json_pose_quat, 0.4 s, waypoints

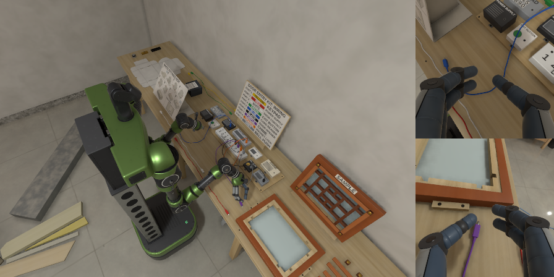R 439 -398 88, -17 -75 -64, -95 -4 30, 22, tips 0 -20 145, 12 19 146, -12 19 146. L 457 174 165, 32 51 -80, 72 -68 -13, 22, tips 0 20 146, 12 -19 147, -12 -19 147. Base. Camera -28 -755 1360, 33 52 -79, 85 -53 0
{"right": {"position": [0.439, -0.398, 0.088], "rotation": [0.378, 0.695, -0.582, 0.190], "gripper": 0.022, "thumb": [0.000, -0.020, 0.145], "index": [0.012, 0.019, 0.146], "middle": [-0.012, 0.019, 0.146]}, "left": {"position": [0.457, 0.174, 0.165], "rotation": [0.183, -0.878, -0.359, -0.260], "gripper": 0.022, "thumb": [0.000, 0.020, 0.146], "index": [0.012, -0.019, 0.147], "middle": [-0.012, -0.019, 0.147]}, "base": [0.000, 0.000, 0.000]}

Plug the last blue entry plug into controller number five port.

{"right": {"position": [0.439, -0.398, 0.071], "rotation": [0.376, 0.696, -0.581, 0.191], "gripper": 0.021, "index": [0.012, 0.018, 0.147], "middle": [-0.012, 0.019, 0.147]}, "left": {"position": [0.396, 0.321, 0.095], "rotation": [0.304, -0.841, -0.352, -0.277], "middle": [-0.012, -0.019, 0.146]}}
